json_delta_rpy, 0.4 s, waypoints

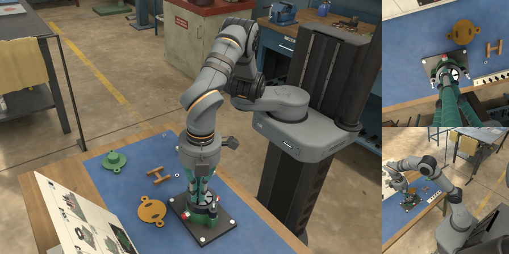R 541 132 963, -1 0 -100, 49 -87 0, 7. Base. Camera 863 566 1580, -46 -67 -59, -83 55 2

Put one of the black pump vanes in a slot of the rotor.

{"arm": {"position": {"x": 0.1, "y": 0.1, "z": -9.2}, "rotation": {"roll": 0.0, "pitch": -0.1, "yaw": 0.0}, "grip": 0.00}, "base": {"forward": 0.0, "left": 0.2, "turn_left": 0.0}}
